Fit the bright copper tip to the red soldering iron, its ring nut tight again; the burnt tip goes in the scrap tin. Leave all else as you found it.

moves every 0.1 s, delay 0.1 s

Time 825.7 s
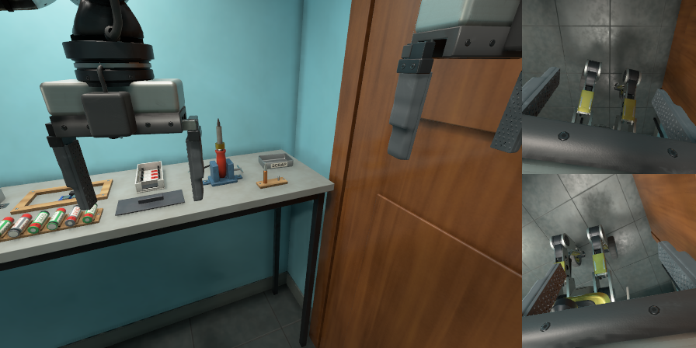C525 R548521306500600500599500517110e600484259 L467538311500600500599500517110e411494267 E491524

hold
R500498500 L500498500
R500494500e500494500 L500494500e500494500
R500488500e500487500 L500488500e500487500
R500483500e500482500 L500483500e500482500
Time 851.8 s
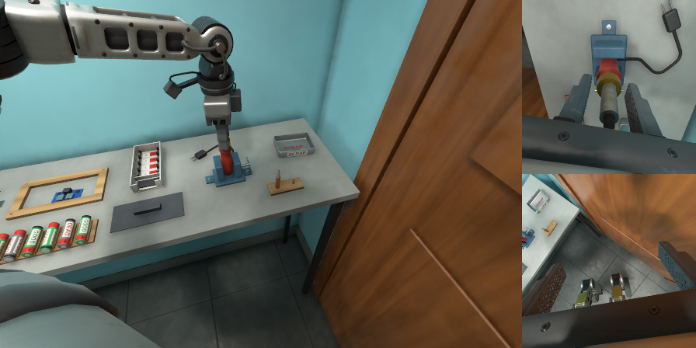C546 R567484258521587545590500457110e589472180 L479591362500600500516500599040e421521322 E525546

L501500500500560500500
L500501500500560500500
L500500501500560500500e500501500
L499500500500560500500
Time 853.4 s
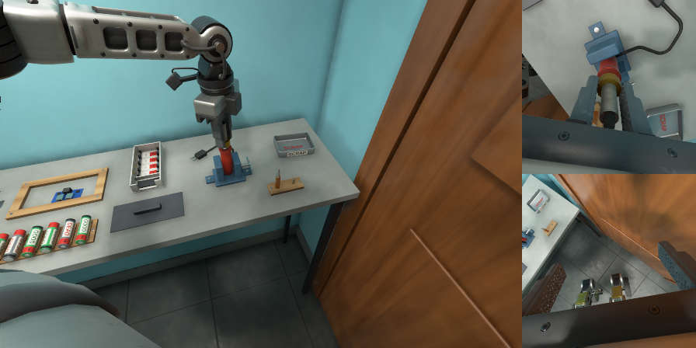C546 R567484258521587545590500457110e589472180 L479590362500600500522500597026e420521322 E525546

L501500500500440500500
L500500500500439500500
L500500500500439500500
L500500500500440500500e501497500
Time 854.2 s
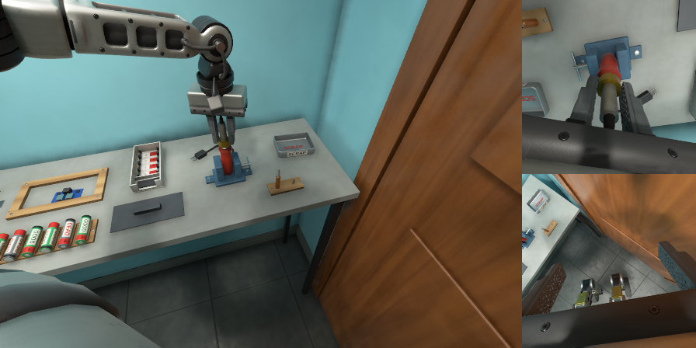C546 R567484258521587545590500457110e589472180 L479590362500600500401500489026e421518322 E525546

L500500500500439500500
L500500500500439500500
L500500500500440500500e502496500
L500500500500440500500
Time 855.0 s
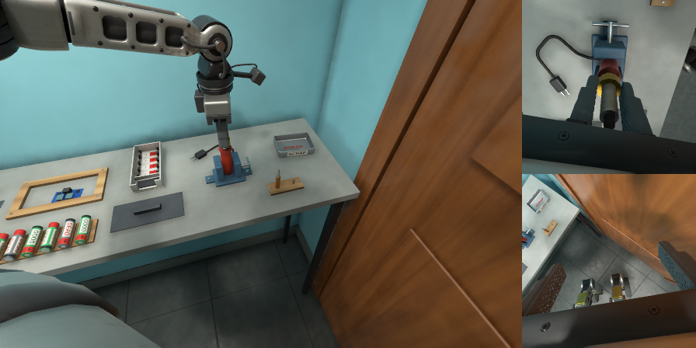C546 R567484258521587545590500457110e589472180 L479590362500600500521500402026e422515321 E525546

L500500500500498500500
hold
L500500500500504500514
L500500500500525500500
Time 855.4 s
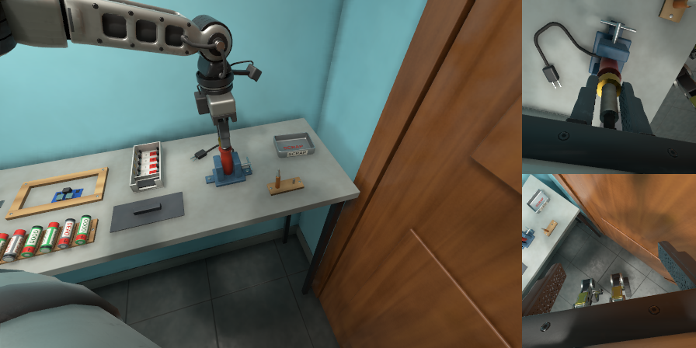C546 R567484258521587545590500457110e589472180 L479590362500600500531500405029e422515321 E525546

L500500500500547500500
L500501500500558500500
L500500501500560500500
L500500500500560500500e499502500
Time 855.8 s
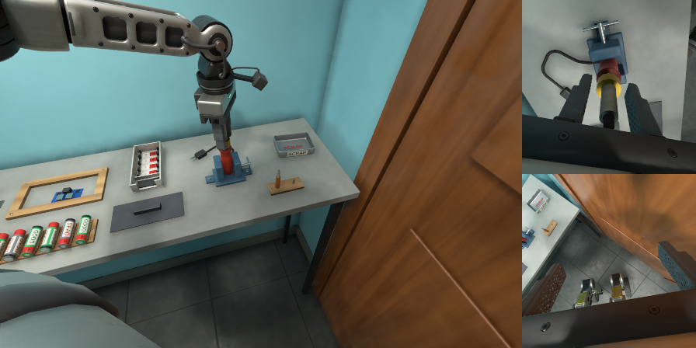C546 R567484258521587545590500457110e589472180 L479590362500600500464500407040e422517322 E525546

L500500500501560500500
L500500500500560500500
L500500500500561500500
L500500500500561500500e498501499
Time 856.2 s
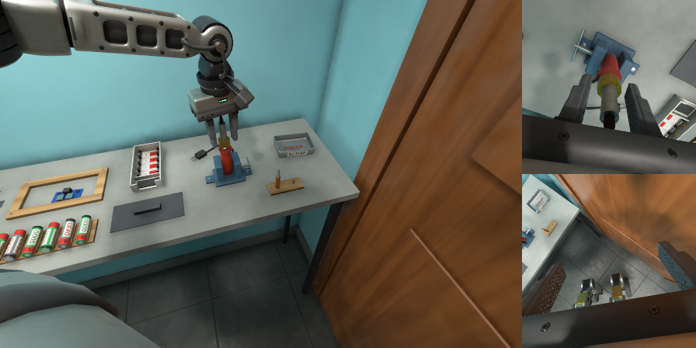C546 R567484258521587545590500457110e589472180 L479590362500600500404500470040e421519322 E525546

L500500500500560500500
L501500500500560500500
L500500500500560500500
L499500500500560500500e499502500
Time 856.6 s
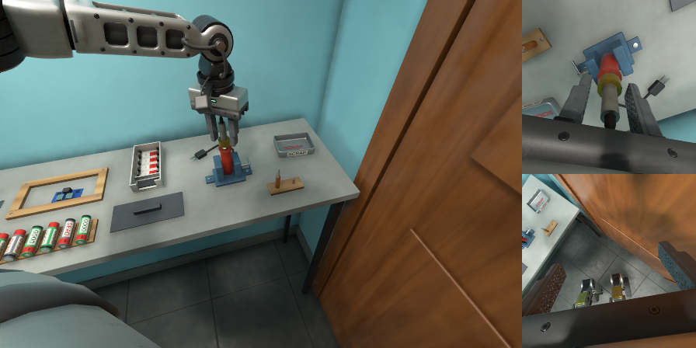C546 R567484258521587545590500457110e589472180 L479590362500600500418500557040e421520322 E525546

L500500500500560500500
L500500500500560500500
L500500500500560500500
L500500500500561500500e500500500
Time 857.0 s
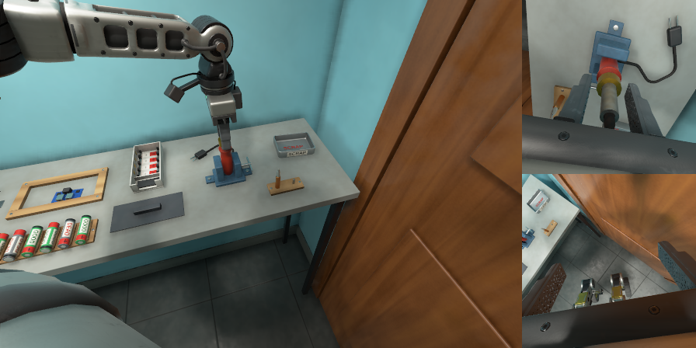C546 R567484258521587545590500457110e589472180 L479590362500600500493500600040e420521322 E525546

L500500500500561500500
L500500500500560500500
L500501500500560500500
L500500500500560500500e500500500
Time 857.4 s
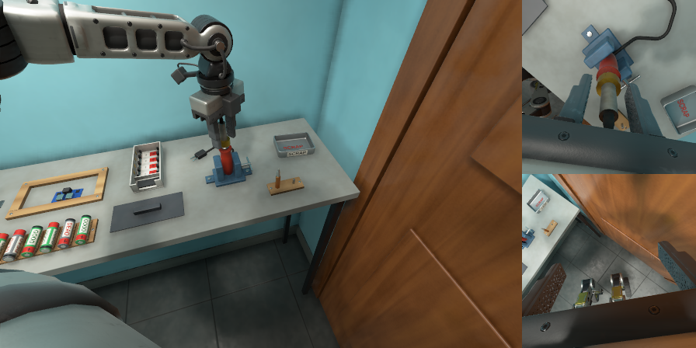C546 R567484258521587545590500457110e589472180 L479590362500600500574500567040e420522322 E525546

L500500500500560500500
L500500500500560500500
L500500500500552500460
L500500500500511501500
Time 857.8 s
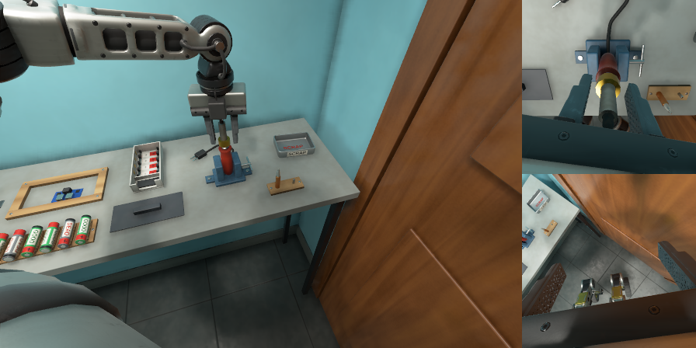C546 R567484258521587545590500457110e589472180 L479590362500600500599500485040e420523322 E525546

L500500500500466500500e501496500
L500500500500444500500
L500500500500439500500
L500499500500439500500
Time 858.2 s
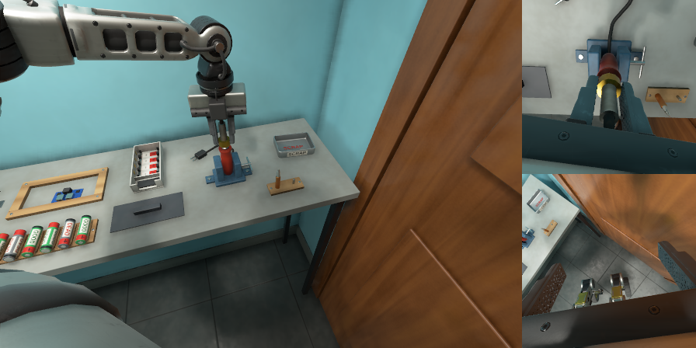C546 R567484258521587545590500457110e589472180 L479590362500600500595500532026e420522322 E525546

L500499500500440500500e503496501
L501499500500440500500
L501499500500440500500
L501499500500440500500
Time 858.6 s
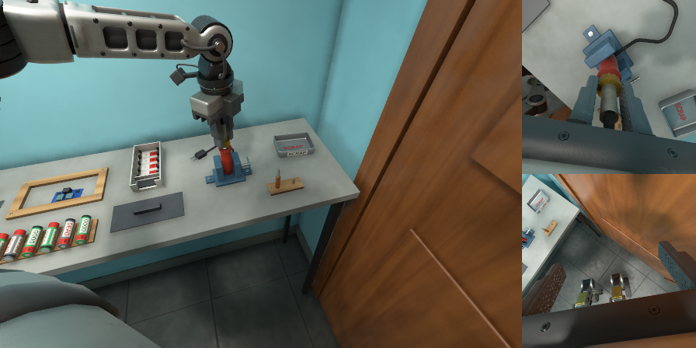C546 R567484258521587545590500457110e589472180 L479590362500600500533500594026e421521322 E525546

L500499500500439500500e501497500
L500499500500439500500
L501498500500440500500
L501498500500440500500e502495500
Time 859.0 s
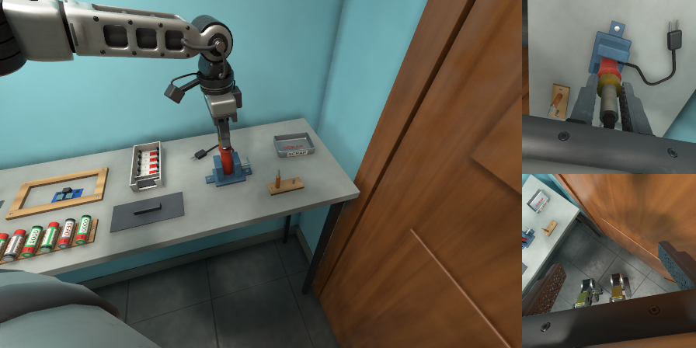C546 R567484258521587545590500457110e589472180 L479590362500600500447500585026e421520322 E525546

L501498500500440500500
L501498500500440500500
L500498500500439500500
L500498500500439500500e501493499
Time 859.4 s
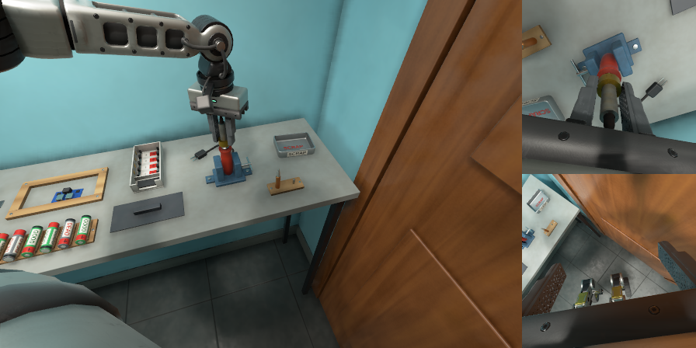C546 R567484258521587545590500457110e589472180 L479590361500600500402500522026e421519322 E525546

L500498500500440500500
L501497500500440500500
L500497500500440500500
L500498500500440500500
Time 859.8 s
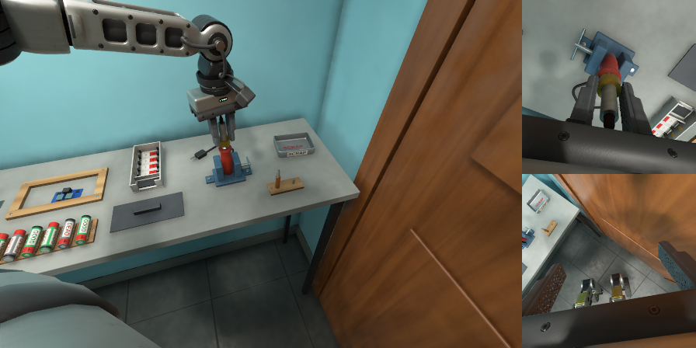C546 R567484258521587545590500457110e589472180 L479589362500600500430500429026e422517321 E525546

L499501500500439500500e502495500
L500501500500439500500
L500500500500444500500
L500499500500465500500
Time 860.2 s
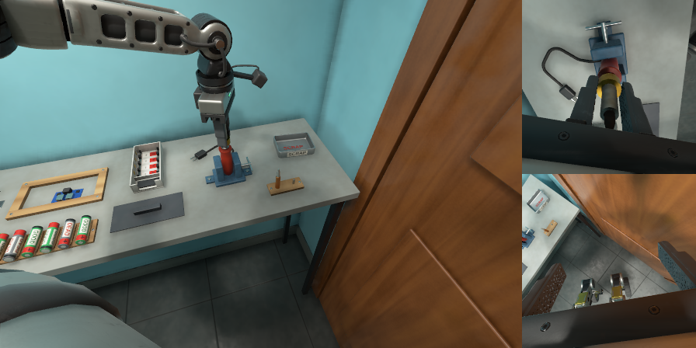C546 R567484258521587545590500457110e589472180 L479589362500600500512500401026e422515321 E525546

hold
hold
hold
L500501499500500500509
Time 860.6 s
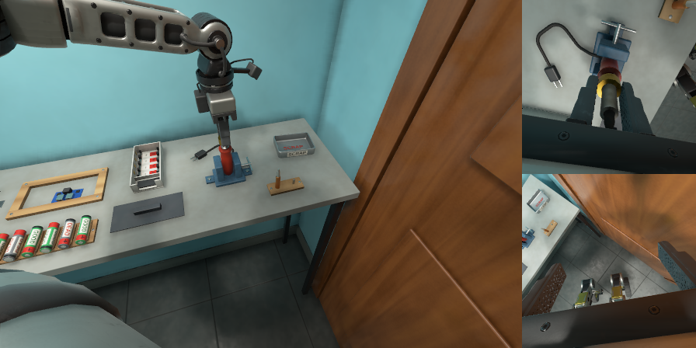C546 R567484258521587545590500457110e589472180 L479589362500600500532500405026e422515321 E525546

L500502500500500500512
hold
L500500500500502500500
L500497500500514500500
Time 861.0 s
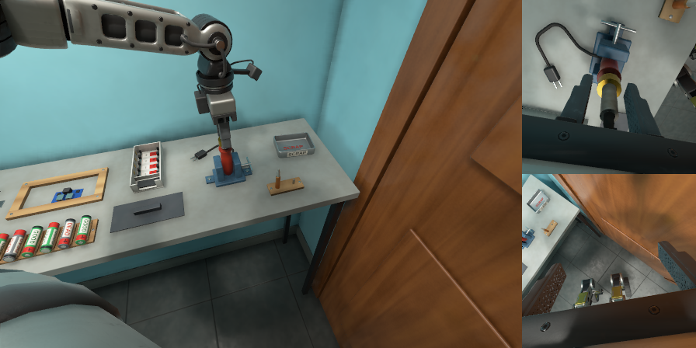C546 R567484258521587545590500457110e589472180 L479590362500600500531500405038e422515321 E525546

L500494500500528500500
L500492500500541500500
L500492500500547500500e501498500
L499492500500543501500
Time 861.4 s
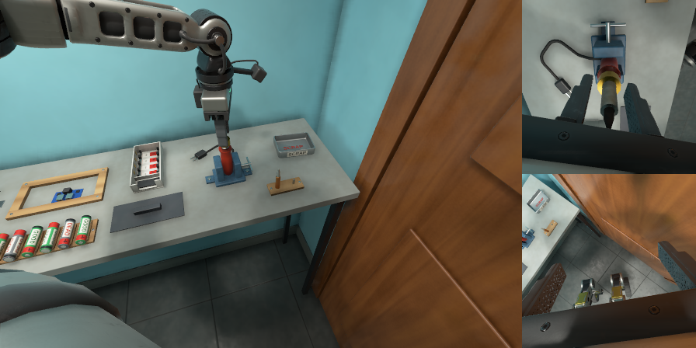C546 R567484258521587545590500457110e589472180 L479587362501600500485500401038e422515321 E525546

L500493500500535500500
L500496500500520500500
hold
hold
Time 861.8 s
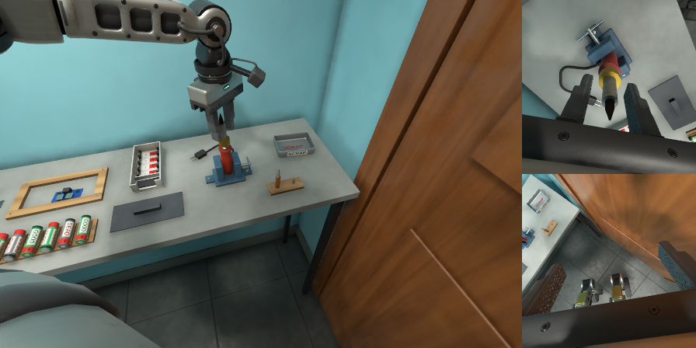C546 R567484258521587545590500457110e589472180 L479585362500600500446500416038e421515321 E525546

L500501500500500500462
hold
L500500500
hold
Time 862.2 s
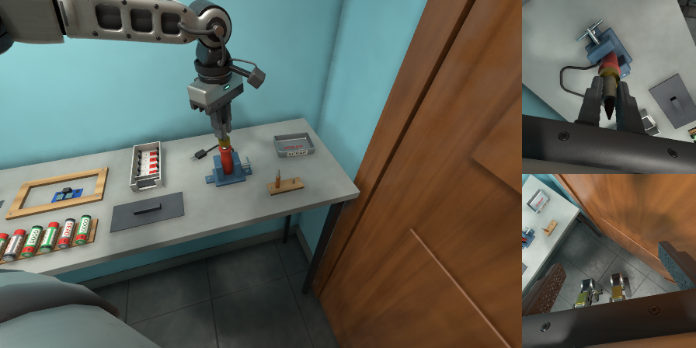C546 R567484258521587545590500457110e589472180 L479585362500600500446500416015e421515321 E525546

L500499500500496500500
L500496500500479500500
L500492500500459500500
L500491500500448500500
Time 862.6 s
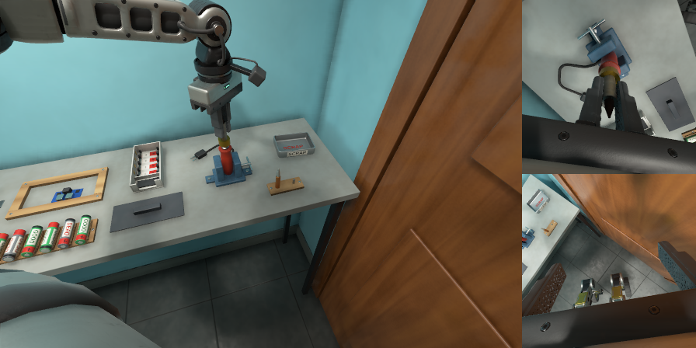C546 R567484258521587545590500457110e589472180 L479584362500600500458500409015e421515321 E525546

L500491500500448500500e501491498
L500484500500468500500
L501474500500491500500
L501467499500508500500
